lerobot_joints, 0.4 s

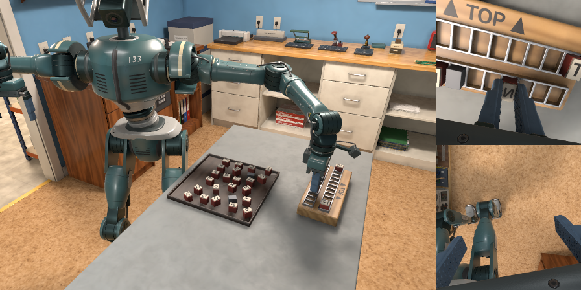R joints 110 85 -84 138 -69 106 -124, 270 -310 1076, 0 0 -100, 0 -100 0, 110. L joints 53 86 -60 69 -90 84 49, 359 648 919, -1 1 -100, 92 -40 -2, 16. Torso joints 402. Base. Camera 1123 431 1488, -86 -8 -50, -9 100 -1
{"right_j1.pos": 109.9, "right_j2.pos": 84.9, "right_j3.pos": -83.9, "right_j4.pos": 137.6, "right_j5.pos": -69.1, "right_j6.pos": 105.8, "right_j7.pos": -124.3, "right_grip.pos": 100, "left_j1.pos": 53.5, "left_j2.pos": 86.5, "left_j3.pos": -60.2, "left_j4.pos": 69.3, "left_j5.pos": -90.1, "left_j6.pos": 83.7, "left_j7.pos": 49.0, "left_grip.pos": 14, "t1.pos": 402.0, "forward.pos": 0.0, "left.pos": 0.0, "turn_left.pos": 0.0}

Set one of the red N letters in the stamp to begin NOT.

{"right_j1.pos": 109.9, "right_j2.pos": 84.9, "right_j3.pos": -83.9, "right_j4.pos": 137.6, "right_j5.pos": -69.1, "right_j6.pos": 105.8, "right_j7.pos": -124.2, "right_grip.pos": 100, "left_j1.pos": 53.4, "left_j2.pos": 86.5, "left_j3.pos": -60.3, "left_j4.pos": 69.4, "left_j5.pos": -90.1, "left_j6.pos": 83.5, "left_j7.pos": 49.0, "left_grip.pos": 28, "t1.pos": 401.9, "forward.pos": -0.2, "left.pos": 0.1, "turn_left.pos": 0.0}
